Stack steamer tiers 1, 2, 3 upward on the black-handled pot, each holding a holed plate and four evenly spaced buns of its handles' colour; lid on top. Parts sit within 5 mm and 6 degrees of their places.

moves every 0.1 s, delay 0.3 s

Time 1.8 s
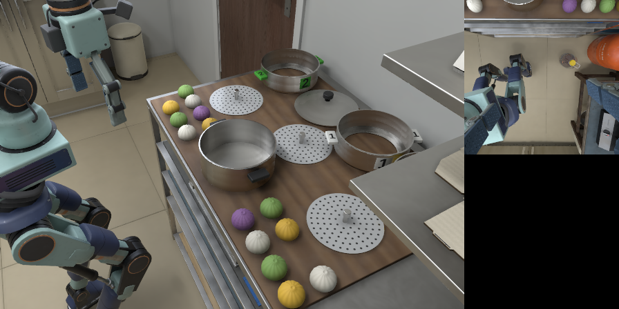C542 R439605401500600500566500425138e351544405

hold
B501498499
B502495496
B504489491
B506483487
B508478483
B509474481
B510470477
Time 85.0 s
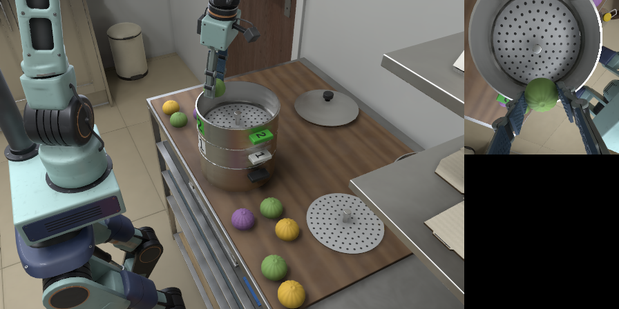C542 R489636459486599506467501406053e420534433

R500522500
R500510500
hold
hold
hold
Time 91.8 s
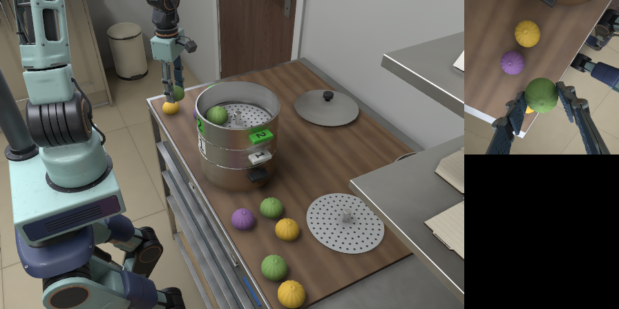C542 R456664504500600500467500406053e411540451

R507472492
R514463487
R520461482
R525463477
R528465474
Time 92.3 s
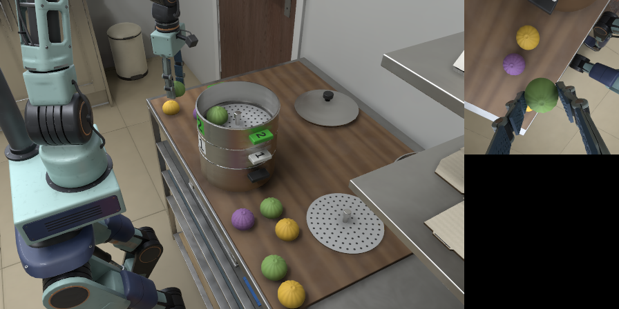C542 R458655502500600500467500406053e415536441

R530470473
R532474472
R534478470
R535482469
R537487468
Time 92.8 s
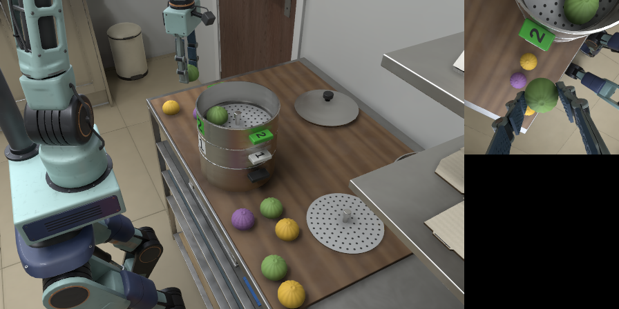C542 R473636488500600500467500406053e417533428

R538492467
R539498466
R538503465
R536509467
R535516468e517508521
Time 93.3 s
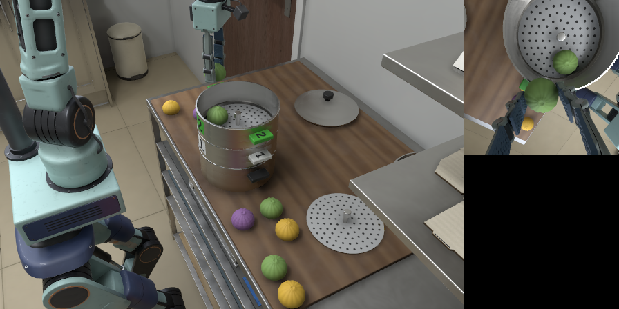C542 R493629471499600500467500405053e421534429

R533524469e521510523
R528530473
R520534480
R512535488
R505528495
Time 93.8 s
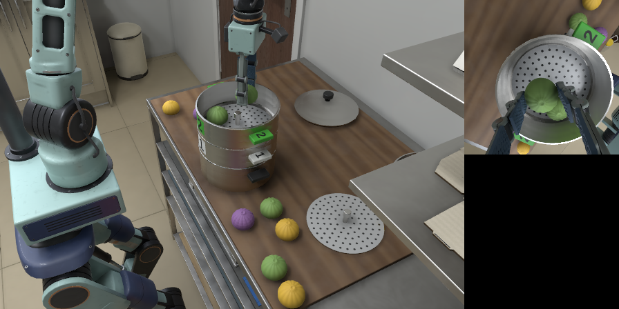C542 R511637453499600500467500406053e432538440

R501518499
hold
hold
hold
R500500500500500500515
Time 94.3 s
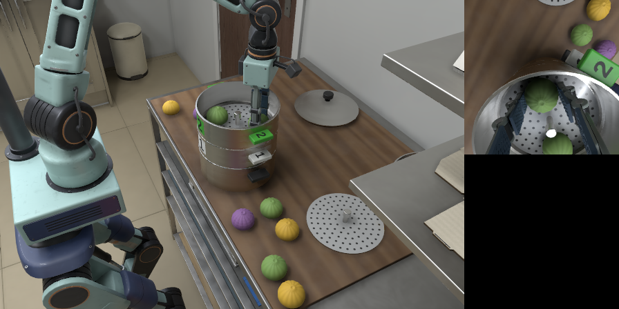C542 R516651449499600500467500406053e438542444

hold
hold
hold
hold
R500490500500498500500
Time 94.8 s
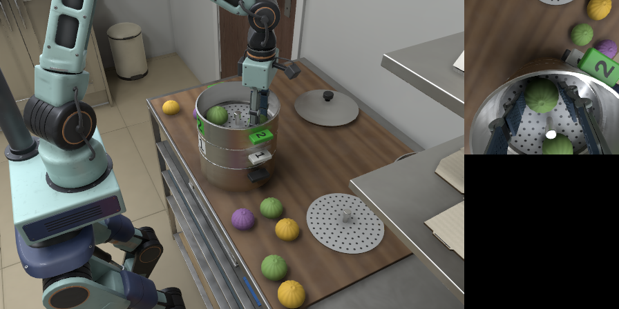C542 R516651449500600500467500406069e438541444

R500477500500495500500
R500463500500491500500
R500454499500487500500
R498453491500484500500
R497456481500483500500
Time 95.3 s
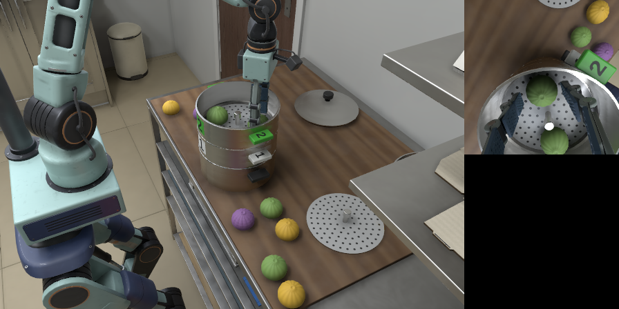C542 R516642449500600500474500403068e435539440

R499469469500482501500
R501485460500482501500
R503499455500482501500
R503508455500483500500
R504513457499482500500
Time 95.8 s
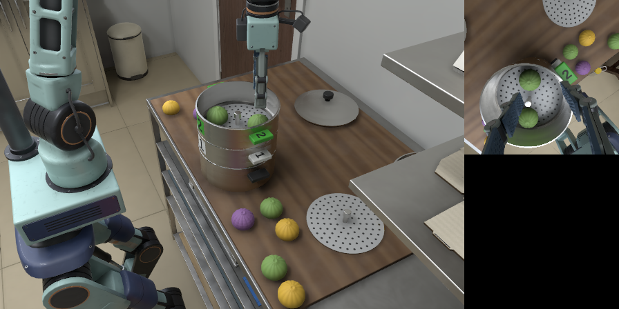C542 R516623434500600501510501401068e430535429

R504516459499482500503e510502500
R504519461499482500500e513503502
R505522461500482500500
R505523463500482500500
R504525463499482499500
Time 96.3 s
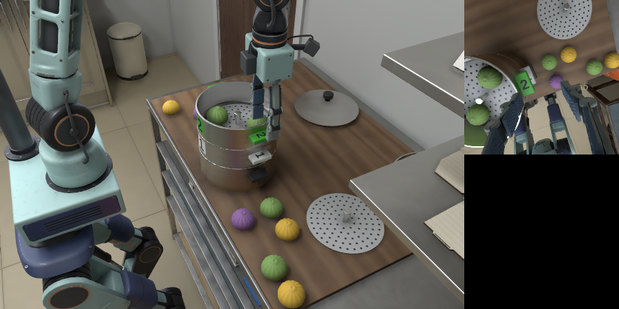C542 R517630413499600501540501408071e435536427

R504525465499482499500
R504526464499482499500
R504529464500482500500
R503532464500482500500
R504534465499481499500
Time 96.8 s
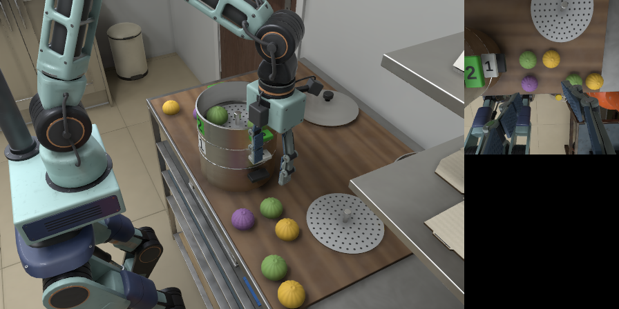C542 R520644393500600501568501426071e446539425

R503536467499481499500
R502539470500483500500
R502542472500484500500e527518486
R501538479499487499500
R500530489499491499500
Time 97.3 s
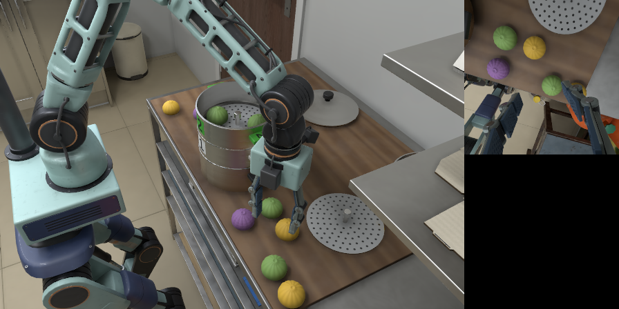C542 R521663375499600501588501453071e461547417

R500519496499495499500
R500507499
hold
R500499500500500500500
hold
